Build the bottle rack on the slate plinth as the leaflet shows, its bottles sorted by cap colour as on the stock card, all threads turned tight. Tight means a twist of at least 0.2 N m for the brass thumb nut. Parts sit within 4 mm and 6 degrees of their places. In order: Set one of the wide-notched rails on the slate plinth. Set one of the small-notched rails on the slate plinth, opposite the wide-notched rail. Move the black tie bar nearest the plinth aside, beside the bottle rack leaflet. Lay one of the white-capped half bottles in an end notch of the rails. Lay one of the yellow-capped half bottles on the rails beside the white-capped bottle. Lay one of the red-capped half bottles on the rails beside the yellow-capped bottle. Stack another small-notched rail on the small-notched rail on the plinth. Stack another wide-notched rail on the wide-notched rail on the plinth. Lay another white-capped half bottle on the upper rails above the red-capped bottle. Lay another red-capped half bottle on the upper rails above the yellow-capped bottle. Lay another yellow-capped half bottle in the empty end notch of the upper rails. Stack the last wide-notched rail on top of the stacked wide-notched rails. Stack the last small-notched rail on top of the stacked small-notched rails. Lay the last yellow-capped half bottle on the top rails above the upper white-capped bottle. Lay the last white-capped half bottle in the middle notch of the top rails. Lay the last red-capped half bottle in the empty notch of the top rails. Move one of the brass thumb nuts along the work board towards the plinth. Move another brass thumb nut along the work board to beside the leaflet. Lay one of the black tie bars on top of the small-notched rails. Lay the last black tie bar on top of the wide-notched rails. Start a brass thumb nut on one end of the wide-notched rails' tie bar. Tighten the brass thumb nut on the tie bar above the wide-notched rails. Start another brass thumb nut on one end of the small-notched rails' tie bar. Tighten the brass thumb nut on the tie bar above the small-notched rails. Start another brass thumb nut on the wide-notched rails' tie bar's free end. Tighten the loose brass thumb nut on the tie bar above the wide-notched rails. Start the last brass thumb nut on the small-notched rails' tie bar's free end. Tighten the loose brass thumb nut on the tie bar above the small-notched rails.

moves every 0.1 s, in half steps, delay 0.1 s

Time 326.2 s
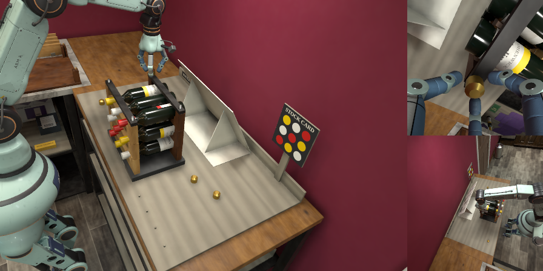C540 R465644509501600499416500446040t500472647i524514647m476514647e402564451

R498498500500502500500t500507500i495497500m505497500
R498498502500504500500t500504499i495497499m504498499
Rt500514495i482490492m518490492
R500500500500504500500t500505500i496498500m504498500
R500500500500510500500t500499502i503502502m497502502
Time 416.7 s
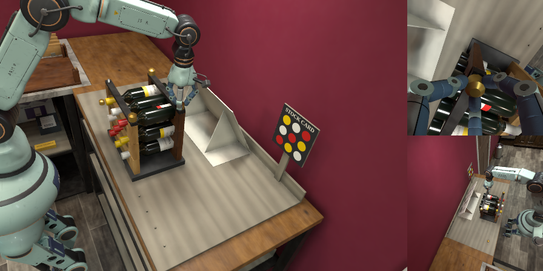C540 R496643455501600500411501454023t500480645i517510645m483509645e413564433

R500500498500412500500i502501500
R500500500500394500500
R500500500500392500500i501501500m498501500
R500500500500390500500t500498501i502501501m497502501
R500500500500390500500t500497501i503502501m496502501
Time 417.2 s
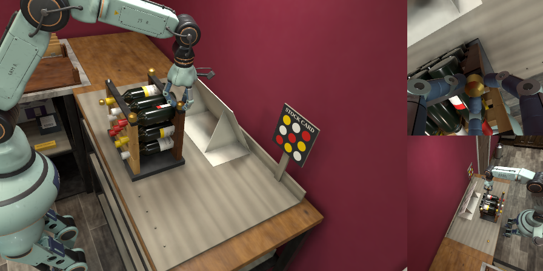C540 R496643455500600500476500403029t500478645i520511645m481511645e413565433

R500500500500392498500t500496501i503502501
R500500500500390498500t500497501i503502501m497501501
R500500500500392500500t500497501m498501501
R500500500498390500500
R500500500500390500500
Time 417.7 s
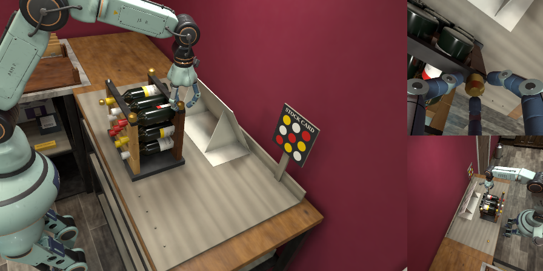C540 R496643455501600500570499429038t500473646i524514646m477513647e413564433

R500500500500392500500
R500502500500390500500
R500500500500390500500
R500500500500390500500
R500500500500388500500
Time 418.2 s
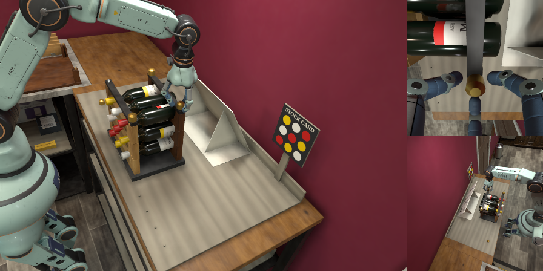C540 R496643455501600500597499523039t500472646i524514646m476513647e413564433

R500500500500390500500
R500500500500390500500
R500500500500390500500
R500500500500390498500
R500500500500390498500
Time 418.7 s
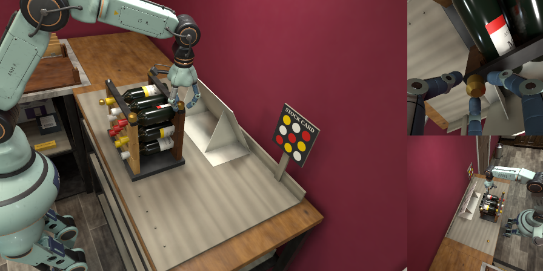C540 R496643455500600500531499595039t500472646i524514646m476513647e413564433

R500500500498390500500
R502500500498392500500
R502500502500390500500
R500500500500390500500
R498500500500390500500
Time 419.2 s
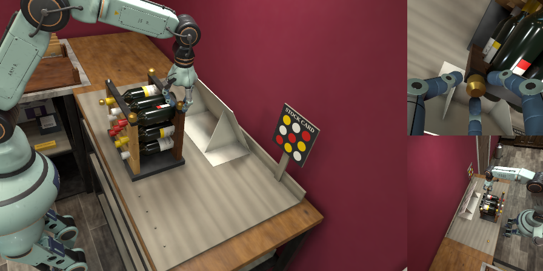C540 R496643455500600500435500576039t500472646i524514646m476513647e413565433

R498498500500392500500
R500498500500396498500
R502502498500422498500
R500502498500450500500
R500502498500476500500
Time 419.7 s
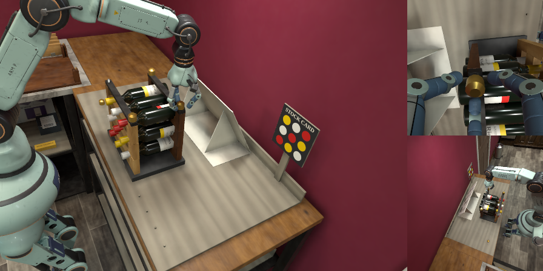C540 R496643455501600500400501499039t500472646i524514646m476513647e413565433

hold
R500500500500500500500
hold
Rt500505500i496497500m505498500
R500498502t500511500i491495500
R497498504500502500500t500507500i494497500m505497500
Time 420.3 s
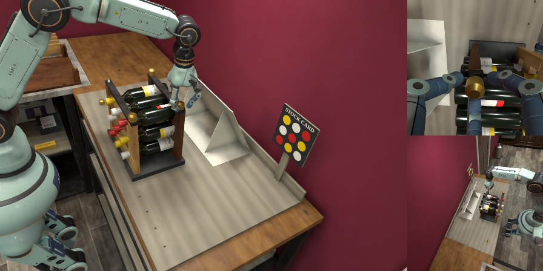C540 R496643455500600500400500493031t500477646i520511646m479512647e413564433

R498498502500504500500t500505500i496498500m505497500
R500500500500504500500t500501500i499500500m501499500
R500500500500508500500t500510496i489494495m511494495
R500500500500518500500t500517492i480489488m519489488
R500500500500554500500t500518491i479488487m521488487
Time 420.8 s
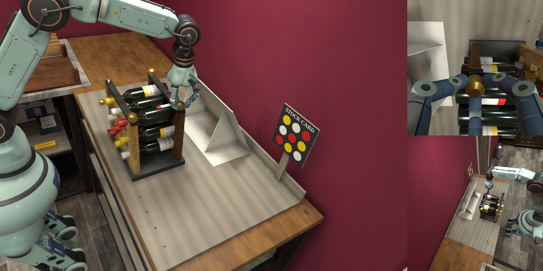C540 R496643455500600500400500506020t500482646i516509646m484510646e413564433

R500498500500592500500t500515492i481489489m518488489
R500498500500608500500t500515492i481489489
R500498500500612500500t500517491i479488487m519486487
R500498500500612500500t500518490i476487485m521485486
R500498500500614500500
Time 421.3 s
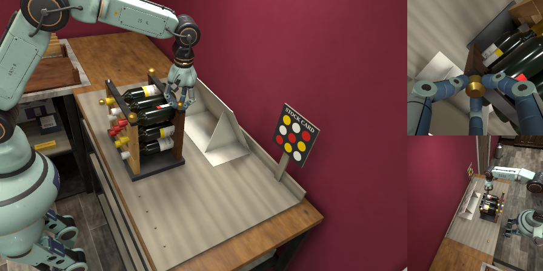C540 R496643455501600500442501582020t500483646i516509646m485510646e413564433

R500496500502614500500
R500496500502612500500
R500498500500610500500
R500498500500612500500
R500496500500614500500
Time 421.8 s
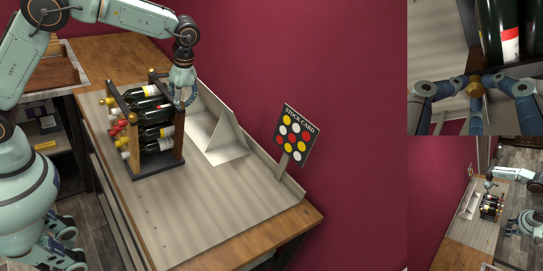C540 R496644455501600500542500591020t500483646i516509646m485510646e413564433

R500496500500612500500
R500498500500612500500i476488485m520484486
R500498500500612500500
R500496500500612500500
R500496498500612500500
